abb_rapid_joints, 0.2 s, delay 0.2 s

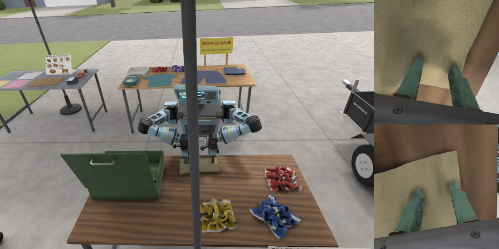R joints 139 31 -115 124 -87 69 -1, 400 -114 20, 0 0 -100, -100 -1 0, 36. L joints 140 28 -116 125 -87 68 3, 392 99 21, 1 1 -100, -100 0 -1, 36. Torso joints 332. Base. Camera 1729 17 1265, -83 -6 -56, -5 100 -5
T_ROB_R: MoveAbsJ [138.7,31.2,-114.8,124.1,-86.8,69.0,-1.3], vmax, fine, tool0;
T_ROB_R: g_MoveTo 36.0;
T_ROB_L: MoveAbsJ [140.0,27.7,-115.6,124.7,-86.7,67.8,2.6], vmax, fine, tool0;
T_ROB_L: g_MoveTo 35.7;
Set_torso [331.7];
Set_base [0.0,0.0,0.0];

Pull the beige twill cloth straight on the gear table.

T_ROB_R: MoveAbsJ [137.7,30.9,-115.4,123.9,-88.0,68.5,-0.9], vmax, fine, tool0;
T_ROB_R: g_MoveTo 28.0;
T_ROB_L: MoveAbsJ [139.0,27.4,-116.3,124.4,-88.2,67.3,3.0], vmax, fine, tool0;
T_ROB_L: g_MoveTo 27.7;
Set_base [0.1,0.0,0.0];
